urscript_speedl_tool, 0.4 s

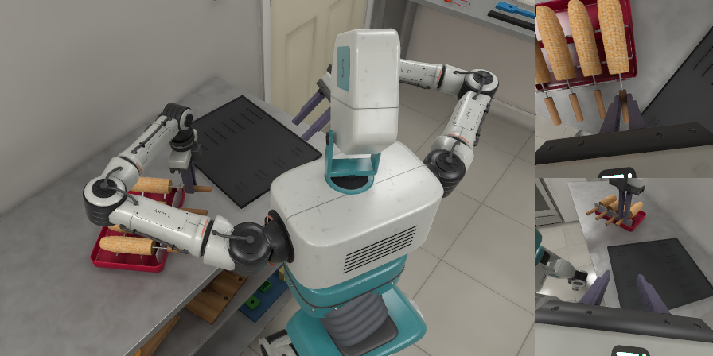R 87 961 1084, -66 71 -24, -34 0 94, 62. L -235 1043 934, 0 100 0, 12 0 99, 15. Base. Camera 1134, -1 73 68, 100 2 0

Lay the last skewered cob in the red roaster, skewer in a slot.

speedl(in_tool([0.000, 0.000, 0.000, 0.00, 0.00, 0.00]), a=5) # right
rq_move(131) # right
speedl(in_tool([0.004, 0.000, 0.054, 0.00, -0.01, -0.03]), a=5) # left
rq_move(255) # left
set_base([0.000, 0.000, 0.000])
